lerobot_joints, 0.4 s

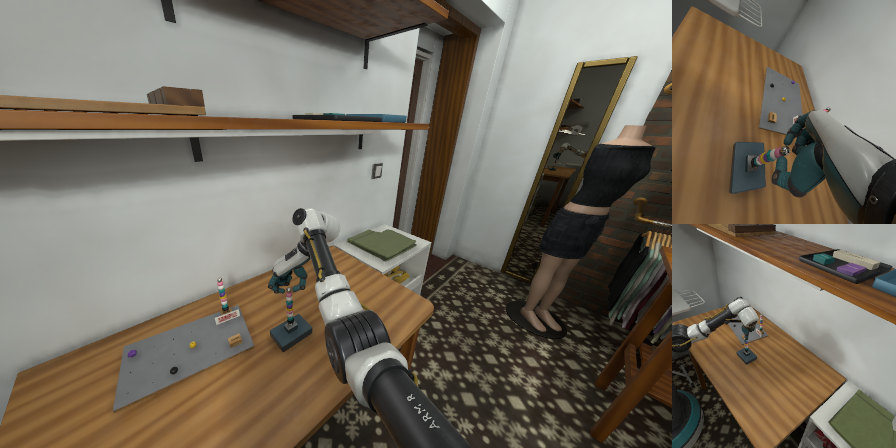R joints 70 7 53 41 -107 -64, 647 -195 168, 0 0 -100, 27 96 0, 9, tips 17 29 107, 18 64 108, 7 43 74, -10 40 66, -22 39 59. Torso joints 313. Base. Camera 106 -47 628, 80 -44 -40, -47 -88 3
{"j1.pos": 69.6, "j2.pos": 7.0, "j3.pos": 53.1, "j4.pos": 41.5, "j5.pos": -107.0, "j6.pos": -63.8, "grip.pos": 10, "thumb_x.pos": 17.2, "thumb_y.pos": 29.4, "thumb_z.pos": 106.6, "index_x.pos": 17.8, "index_y.pos": 64.4, "index_z.pos": 108.0, "middle_x.pos": 6.6, "middle_y.pos": 43.4, "middle_z.pos": 73.8, "ring_x.pos": -9.8, "ring_y.pos": 40.4, "ring_z.pos": 65.8, "little_x.pos": -21.7, "little_y.pos": 38.8, "little_z.pos": 59.3, "t1.pos": 312.7, "forward.pos": 0.0, "left.pos": 0.0, "turn_left.pos": 0.0}

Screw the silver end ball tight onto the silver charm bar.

{"j1.pos": 69.6, "j2.pos": 7.0, "j3.pos": 53.1, "j4.pos": 41.4, "j5.pos": -107.0, "j6.pos": -63.7, "grip.pos": 2, "thumb_x.pos": 18.1, "thumb_y.pos": 34.2, "thumb_z.pos": 104.9, "index_x.pos": 19.0, "index_y.pos": 57.1, "index_z.pos": 106.6, "middle_x.pos": 6.6, "middle_y.pos": 43.3, "middle_z.pos": 71.7, "ring_x.pos": -9.8, "ring_y.pos": 40.4, "ring_z.pos": 63.9, "little_x.pos": -20.6, "little_y.pos": 39.8, "little_z.pos": 58.3, "t1.pos": 312.7, "forward.pos": 0.0, "left.pos": 0.2, "turn_left.pos": 0.0}
